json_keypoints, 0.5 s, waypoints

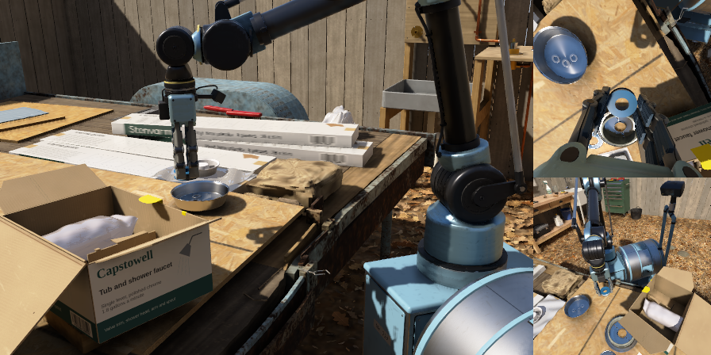R 399 609 222, -1 0 -100, -100 7 1, 52. Camera -749 749 594, 91 -25 -33, -28 -96 -2
{"arm": {"points": [401.1, 609.4, 341.9, 435.1, 606.8, 221.5, 363.8, 612.2, 222.4]}}

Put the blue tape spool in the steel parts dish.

{"arm": {"points": [559.5, 577.7, 268.9, 588.9, 588.1, 149.0, 530.5, 567.8, 148.9]}}
